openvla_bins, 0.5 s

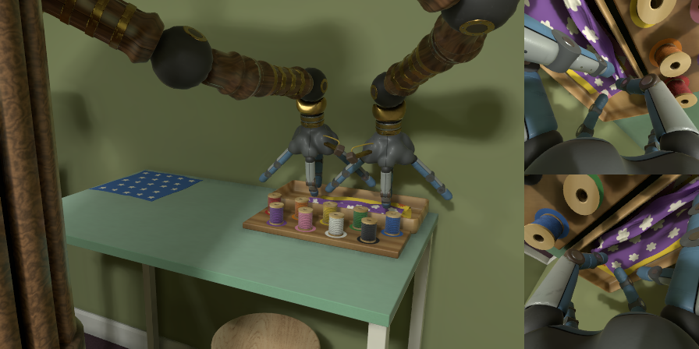R 315 57 1241, 10 89 45, 28 -46 84, 24, tips 0 -23 179, 145 0 158, 0 20 179, -143 0 160. L 145 31 1321, 10 89 45, -26 46 -85, 28, tips 0 24 179, 146 0 157, 0 -24 179, -146 0 157. Base. Camera 1232, 0 -96 -27

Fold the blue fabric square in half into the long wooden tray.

127 121 125 128 128 128 51 128 119 128 128 128 128 128 137 128 126 128 126 127 121 125 128 128 128 54 128 134 128 128 128 128 128 121 128 128 128 128 128 128 128
